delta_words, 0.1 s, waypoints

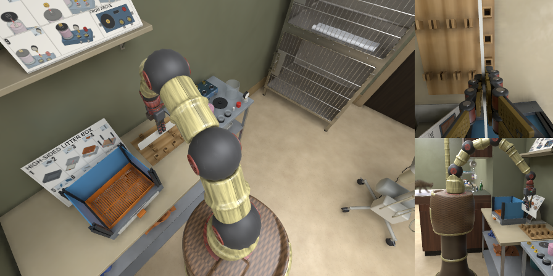R -255 861 655, -1 100 1, 72 2 -69, 3. Base. Camera 1075, 0 82 57, 100 0 0

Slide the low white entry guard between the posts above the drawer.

R left 1 up 82 near 61 tipnear 1 tipright 1 close 3 B500499500
